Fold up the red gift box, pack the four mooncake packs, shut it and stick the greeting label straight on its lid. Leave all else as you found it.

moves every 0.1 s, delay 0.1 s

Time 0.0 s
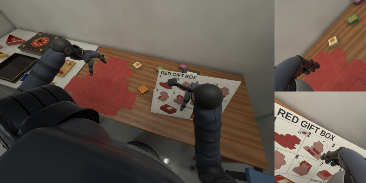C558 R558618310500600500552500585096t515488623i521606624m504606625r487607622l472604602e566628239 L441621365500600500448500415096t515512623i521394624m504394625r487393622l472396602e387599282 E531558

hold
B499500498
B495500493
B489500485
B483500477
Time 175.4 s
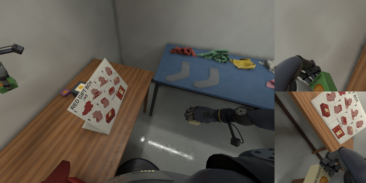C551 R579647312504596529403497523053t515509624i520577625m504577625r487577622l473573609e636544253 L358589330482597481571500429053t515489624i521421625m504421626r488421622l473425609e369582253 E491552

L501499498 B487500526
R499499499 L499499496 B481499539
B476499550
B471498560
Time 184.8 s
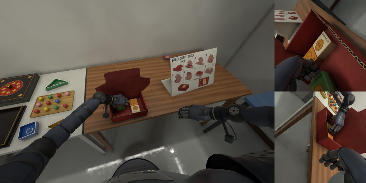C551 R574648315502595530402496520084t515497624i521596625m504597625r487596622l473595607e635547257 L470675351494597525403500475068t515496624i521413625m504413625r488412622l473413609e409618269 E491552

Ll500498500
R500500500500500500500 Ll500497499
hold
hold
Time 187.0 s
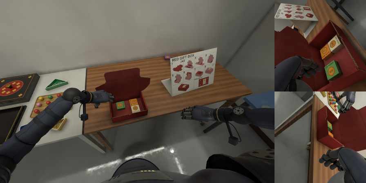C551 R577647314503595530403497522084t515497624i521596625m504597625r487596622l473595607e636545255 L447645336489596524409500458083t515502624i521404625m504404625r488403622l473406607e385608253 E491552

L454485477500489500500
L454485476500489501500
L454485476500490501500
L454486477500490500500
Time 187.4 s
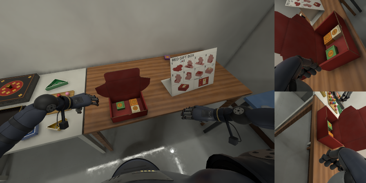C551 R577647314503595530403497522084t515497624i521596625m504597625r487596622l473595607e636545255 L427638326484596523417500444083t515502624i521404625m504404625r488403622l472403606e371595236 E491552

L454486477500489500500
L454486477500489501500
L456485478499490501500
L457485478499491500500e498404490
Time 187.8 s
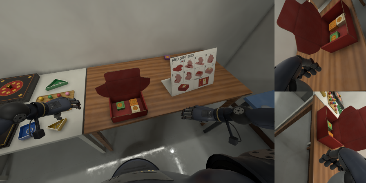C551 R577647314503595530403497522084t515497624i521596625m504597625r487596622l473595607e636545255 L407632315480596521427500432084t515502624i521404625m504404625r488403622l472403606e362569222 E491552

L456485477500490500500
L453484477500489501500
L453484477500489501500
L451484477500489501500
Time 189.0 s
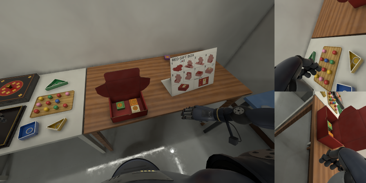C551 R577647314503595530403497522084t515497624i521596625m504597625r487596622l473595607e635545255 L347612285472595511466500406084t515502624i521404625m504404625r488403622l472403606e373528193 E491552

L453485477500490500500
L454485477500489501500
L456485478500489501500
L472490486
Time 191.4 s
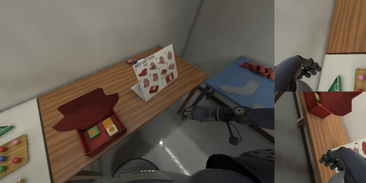C551 R578647313504595530403497522084t515497624i521596625m504597625r487596622l473595607e636544255 L320603272470595504487500401084t515502624i521404625m504404625r488403622l472403606e375529188 E491552

L501500502 B543497420
L501500501500501500500 B545496417
B545496416
B545496417
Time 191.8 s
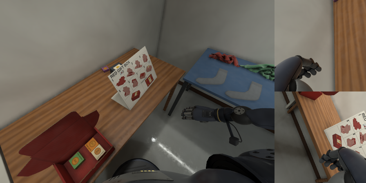C551 R578647313504595530403497522084t515497624i521596625m504597625r487596622l473595607e636544255 L320603272470595505486500401084t515502624i521404625m504404625r488403622l472403606e375530189 E491552

L501499500 B544496418
B544496418
B543496420
B542496423
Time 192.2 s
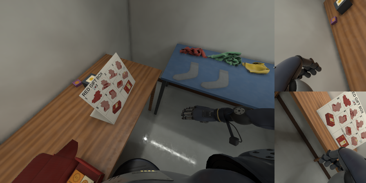C551 R578647313503595530403497522084t515497624i521596625m504597625r487596622l473595607e636544254 L320603272470595505486500401084t515502624i521404625m504404625r488403622l472403606e375530188 E491552

R501500500 B540497426
B539497430
B536497433
L501499499 B533497437
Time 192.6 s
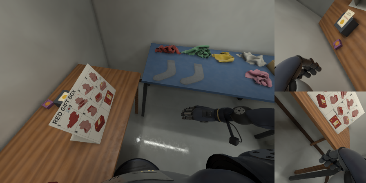C551 R578647313503595530403497522084t515497624i521596625m504597625r487596622l473595607e636544254 L320603272470595504486500401084t515502624i521404625m504404625r488403622l472403606e375530188 E491552

B531498444
L500499498 B528498450
B525498455
B521498461
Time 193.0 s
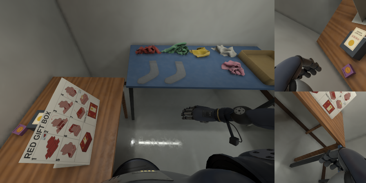C551 R578647313503595530403497522084t515497624i521596625m504597625r487596622l473595607e636544254 L320603272470595504486500401084t515502624i521404625m504404625r488403622l472403606e375530188 E491552

R500500500 L500499498 B517499469
B514499475
L500499497 B510499481
R499499499 L500500498 B506499487
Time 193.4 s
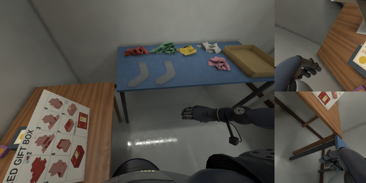C551 R578647313503595530403497522084t515497624i521596625m504597625r487596622l473595607e636545254 L320603271470595504486500401084t515502624i521404625m504404625r488403622l472403606e375530188 E491552

L500500497500499500500
L500500498
hold
R500500500
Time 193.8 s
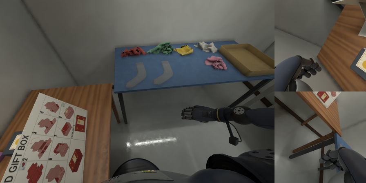C551 R577647313503595530403497522084t515497624i521596625m504597625r487596622l473595607e636544255 L320603271470595504487500401084t515502624i521404625m504404625r488403622l472403606e375529188 E491552

hold
hold
hold
hold
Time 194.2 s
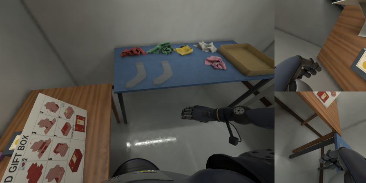C551 R577647313503595530403497522084t515497624i521596625m504597625r487596622l473595607e635544255 L320603271470595504487500401084t515502624i521404625m504404625r488403622l472403606e375530188 E491552

hold
hold
B500500500
Le500507496
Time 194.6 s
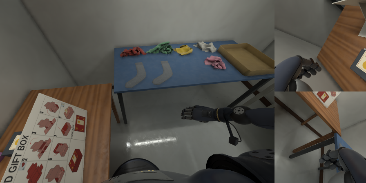C551 R577647314503595530403497522084t515497624i521596625m504597625r487596622l473595607e636545255 L320603271470595504487500401084t515502624i521404625m504404625r488403622l472403606e375530188 E491552

Le499515493
Le499518492
Le499520492
Le499520493
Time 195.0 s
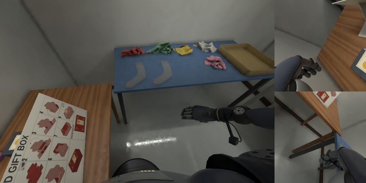C551 R577647314503595530403497522084t515497624i521596625m504597625r487596622l473595607e635544255 L320603271470595504487500401084t515502624i521404625m504404625r488403622l472403606e375534186 E491552

Le499521494
Le499522495
Le499522496
Le500521496
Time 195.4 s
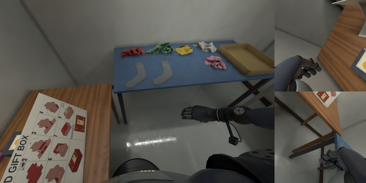C551 R577647314503595530403497522084t515497624i521596625m504597625r487596622l473595607e635544255 L320603271470595504487500401084t515502624i521404625m504404625r488403622l472403606e374544183 E491552

Le499523498
Le499523499
Re500500500 Le500523500
Le500525501
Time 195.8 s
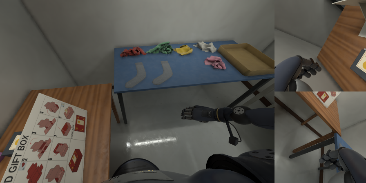C551 R577647314503595530403497522084t515497624i521596625m504597625r487596622l473595607e636544255 L320603271470595504487500401084t515502624i521404625m504404625r488403622l472403606e374553182 E491552

Le500524502
Le500522503
Le501523503
Le501524505
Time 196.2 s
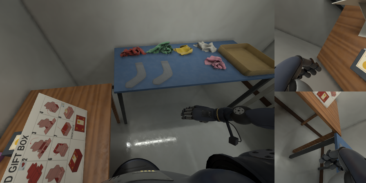C551 R577647314503595530403497522084t515497624i521596625m504597625r487596622l473595607e636544255 L320603271470595504487500401084t515502624i521404625m504404625r488403622l472403606e374564182 E491552

Le501524506
Le501524508
Le501524509
Le501523510
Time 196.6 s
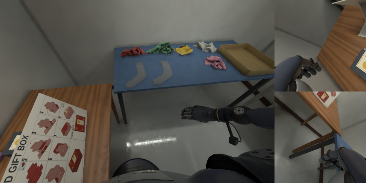C551 R577647314503595530403497522084t515497624i521596625m504597625r487596622l473595607e636545255 L320603271470595504487500401084t515502624i521404625m504404625r488403622l472403606e375574185 E491552

L499501500e502523511
L495514500e503519508
L490533499e504513503
L487544498e504510501
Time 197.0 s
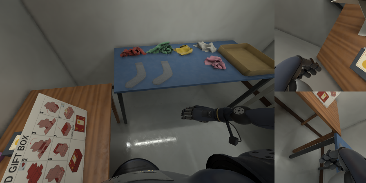C551 R577647314503595530403497522084t515497624i521596625m504597625r487596622l473595607e635544255 L318608271470595504487500401084t515502624i521404625m504404625r488403622l472403606e376584189 E491552

L486545498e503509502
L487544498e502509504
L487544498e501509506
L487544499e500509508
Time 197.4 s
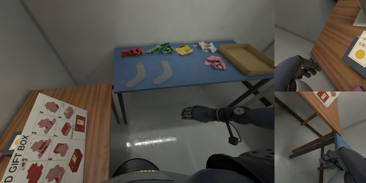C551 R577647314503595530403497522084t515497624i521596625m504597625r487596622l473595607e636545255 L313627270470595504487500401084t515502624i521404625m504404625r488403622l472403606e377588190 E491552

L488544498500501501500e500512511
L490544498
L492545499
L494545499
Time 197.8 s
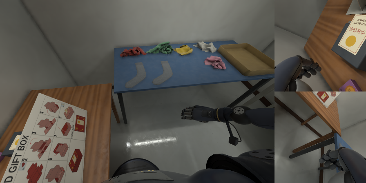C551 R577647314503595530403497522084t515497624i521596625m504597625r487596622l473595607e636545255 L308647270470595504486500401084t515502624i521404625m504404625r488403622l472403606e377592195 E491552

L495544499
L497530500
L499512500
hold
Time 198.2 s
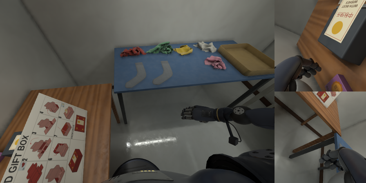C551 R577647313503595530403497522084t515497624i521596625m504597625r487596622l473595607e636545255 L306662269469595504486500401084t515502624i521404625m504404625r488403622l472403606e378598201 E491552

hold
hold
hold
L500511500500499500500t500499500i500501500m500501500r500503500l500502501
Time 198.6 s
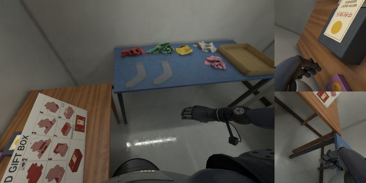C551 R577647314503595530403497522084t515497624i521596625m504597625r487596622l473595607e635545255 L306662269469595504486500401084t515502624i521404625m504404625r488403622l472403606e378598201 E491552

L501522499t501494501i500503501m500502500r500504500l500503501
L501523499500499500500t500497500i500503500m500504500r500502500
L500520500t500495500i500503500m500502500r500502500
L500518500t500489500i500506500m500503500
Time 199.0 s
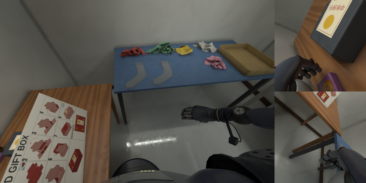C551 R577647314503595530403497522084t515497624i521596625m504597625r487596622l473595607e636545255 L306669269469595504487500401078t515499625i521406626m504406625r488406622l473406607e379601204 E491552

L501517500t500499500i500501500
L500510499t500503500m500501500
L500504499
L500500500
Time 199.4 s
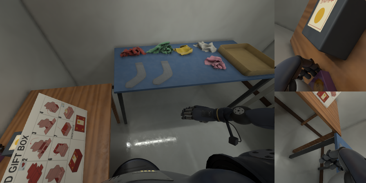C551 R577647314503595530403497522084t515497624i521596625m504597625r487596622l473595607e636545255 L306676269469595504487500401071t515495625i521409626m504408625r488407622l473406607e380605208 E491552

Lt500498499i500503499m500504500r500504500l500510502
Li500504500m500505500l500511502
Lt500497500i500504500m500505500r500505500
Lt500495500i500506500m500505500r500505500l500506500
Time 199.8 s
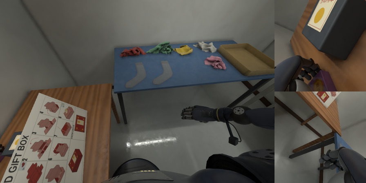C551 R577647314503595530403497522084t515497624i521596625m504597625r487596622l473595607e635545255 L306676269469595504487500401070t515496624i521411625m504411625r488410622l473414609e380605208 E491552

Lt500494500m500505500r500505500l500505500
Li500505500m500505500r500505500l500505500
Lt500495500i500505500m500505500r500505500l500505500
Lt500495500i500505500m500505500r500505500l500505500
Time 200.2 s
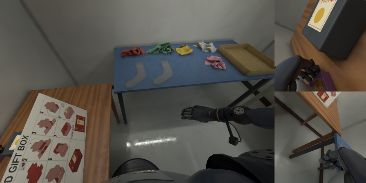C551 R577647314503595530403497522084t515497624i521596625m504597625r487596622l473595607e636545255 L306676269469595504487500401057t515490624i521418625m504417625r488416622l473422609e380605208 E491552

Lt500500501i500505500m499500500r500505500l500505500
Lt500493500i500503500m500501500r500505500l500497500
Lt501484498i500505499m500502499r500501500
Lt501476496i500508499m500505499r500502500
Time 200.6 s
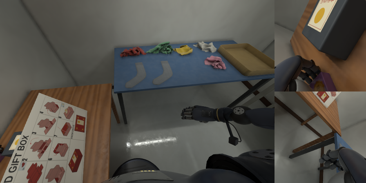C551 R577647314503595530403497522084t515497624i521596625m504597625r487596622l473595607e635545255 L306676269469595504487500401055t515490625i521420625m504419625r488420622l473424609e380605208 E491552

L500496500t501478497i500509499
L500479500t500479497i499513499m500508499l500502500
L500460500r500503499e497488481
L501451500r500504499
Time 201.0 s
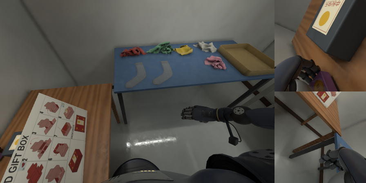C551 R577647313504595530403497522084t515497624i521596625m504597625r487596622l473595607e636545255 L306670269469595504487500401053t516487624i521419625m504419625r488419622l473423609e380603205 E491552

L502450500
L505451501
L509453502
L512453502
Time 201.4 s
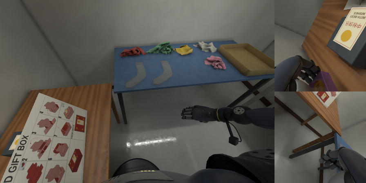C551 R577647314503595530403497522084t515497624i521596625m504597625r487596622l473595607e636544255 L308648269469595504487500401053t516487624i520420625m504420625r488420622l473424609e378596197 E491552

L514453502e500488487
L514453502e500490491
L513453502500501499500e499489493
L513453502e497489495
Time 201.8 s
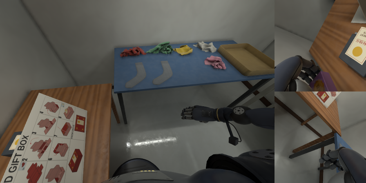C551 R577647314503595530403497522084t515497624i521596625m504597625r487596622l473595607e635545255 L313630270469595504487500401053t516487624i520420625m504420625r488420622l473424609e378590190 E491552

L514453502t499479497m500506499e496490497
L514453502e496489498
L512456502e495489501
L508473502
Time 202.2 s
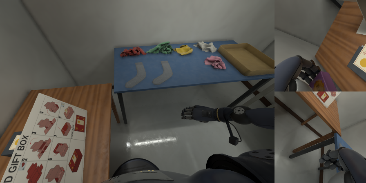C551 R577647314503595530403497522084t515497624i521596625m504597625r487596622l473595607e636545255 L319608271469595504486500401053t515488624i520420625m504420625r488420622l473424609e377585189 E491552

L503491501
hold
hold
hold
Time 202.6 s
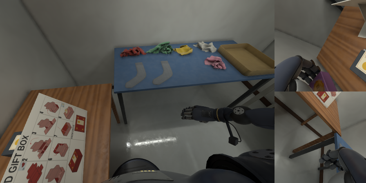C551 R577647314503595530403497522084t515497624i521596625m504597625r487596622l473595607e636545255 L321603271470595504487500401053t515488624i520420625m504420625r487420622l473424609e376584189 E491552

Lt498478497i501512499
B498500504
B495500510
B491500518
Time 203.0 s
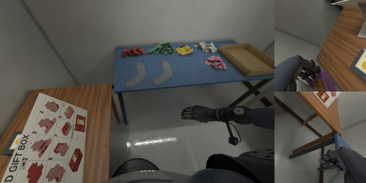C552 R577647313503595529403497522084t515497624i521596625m504597625r487596622l473595607e636545254 L321603271470595504486500401053t514488624i521420626m504420625r488419622l473424609e375584189 E491552

B487500524
L500500497 B484500531
L500499497t501478496i499511498r500503500 B481499538
R500500500 B477499545
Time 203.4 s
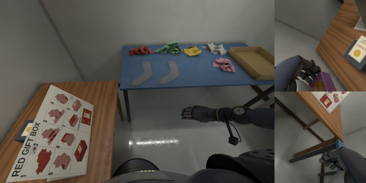C551 R577647314503595530403497522084t515497624i521596625m504597625r487596622l473595607e636545254 L321603271470595504487500401053t513488624i521421626m504420625r488419622l473424609e375584192 E491552

B474499550
B471499555
R500500499 L500499498 B468498561
B466498566
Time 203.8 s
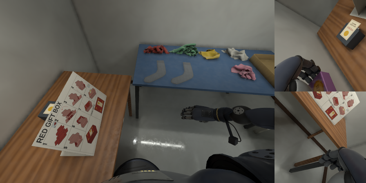C551 R577647314503595529403497522084t515497624i521596625m504597625r487596622l473595607e636545253 L320603271470595504486500401053t514488624i521420625m504419625r487419622l473424609e375584193 E491552

B464498570
R500500500 L501499499 B462497574
B460497578
Lt502478497 B459497580
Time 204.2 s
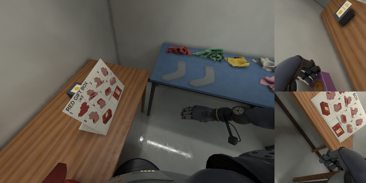C551 R577647314503595530403497522084t515497624i521596625m504597625r487596622l473595607e637545253 L320603270470595504487500401053t514488624i521420625m504419625r487419622l473424609e375584195 E491552

B458497581
B457496584
B457496584
B457496583
